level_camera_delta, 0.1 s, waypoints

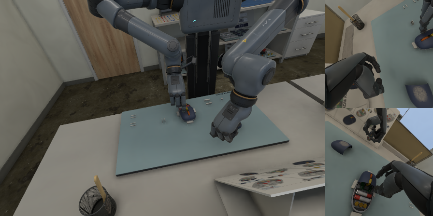R 22 439 543, 1 100 -1, -4 -1 -100, 8, tips 17 36 124, 26 79 126, 6 43 75, -13 40 66. L 162 423 353, 30 94 16, 83 -34 44, 6, tips 17 -30 107, 25 -62 109, 6 -44 75, -13 -40 66. Base. Camera 1259, -9 63 77, 99 14 0

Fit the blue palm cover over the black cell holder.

R500499501501501500495t500500500i499489499m500501499r500500499 L500500502t500501500i500500500m500500500r500500500 B500500500
